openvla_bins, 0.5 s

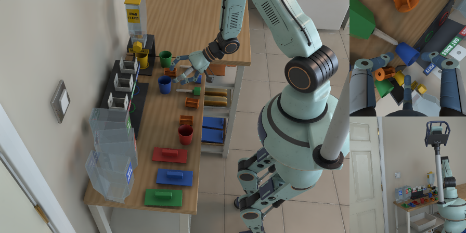R 10 -164 1424, -77 49 39, -61 -44 -66, 68, tips 0 -42 147, 36 21 146, -36 21 146. Base. Camera 1878, -1 -64 -76

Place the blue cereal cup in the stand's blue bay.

104 143 143 129 129 127 122 128 128 128 128 128 128 128 128 128 128 128 128
